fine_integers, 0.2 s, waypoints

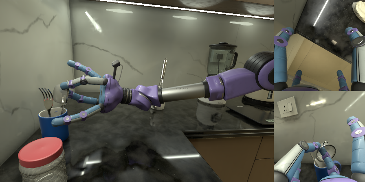R 903 -293 965, 90 40 19, 38 -48 -79, 0, tips 0 -8 177, 116 0 177, 0 10 178, -116 0 177. L 736 258 1012, 0 0 -100, 0 -100 0, 195, tips 0 110 179, 110 0 179, 0 -110 179, -110 0 179. Camera 654 102 1083, 7 -96 -27, -100 -8 5
90323,-29344,96451,-15022,3927,-14597,0,0,-810,17724,11560,9,17711,-23,986,17815,-11568,20,17695,73620,25809,101233,-31413,2,-7,19540,0,10978,17882,10987,4,17877,-3,-10985,17877,-10986,1,17877

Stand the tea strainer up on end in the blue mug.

90255,-29484,96077,-14955,3892,-14629,0,0,-42,17235,11551,8,17718,178,-514,16915,-11535,20,17709,73632,25816,101223,-31416,0,-2,19540,0,10979,17881,10987,4,17877,-3,-10987,17877,-10987,1,17877
